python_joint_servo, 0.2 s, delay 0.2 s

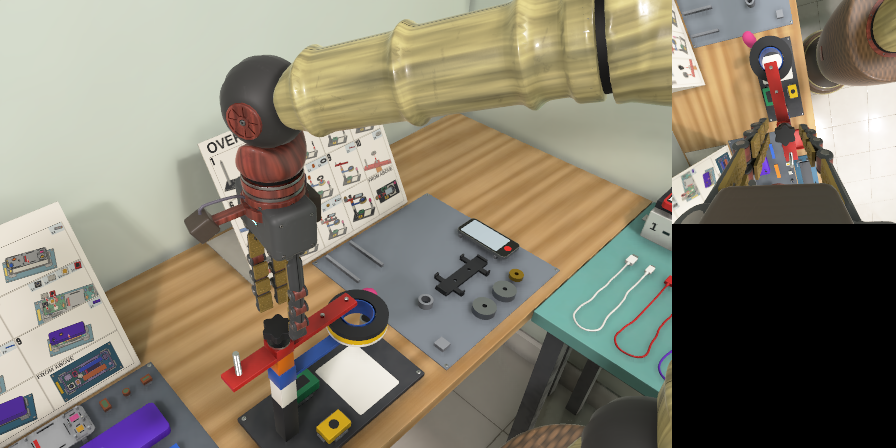R joints -24 -13 21 103 0 69 124, 418 175 276, 0 0 -100, -99 17 0, 49. Torso joints 63. Base. Camera 32 440 795, 57 -52 -64, -67 -74 0
arm.servo_j([-0.422, -0.231, 0.372, 1.797, 0.000, 1.203, 2.160])
arm.gripper.move(0.049)
torso.move(0.063)
base.move(0.000, 0.000, 0.000)

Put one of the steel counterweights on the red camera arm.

arm.servo_j([-0.214, -0.327, 0.375, 1.886, -0.002, 1.202, 1.792])
arm.gripper.move(0.060)
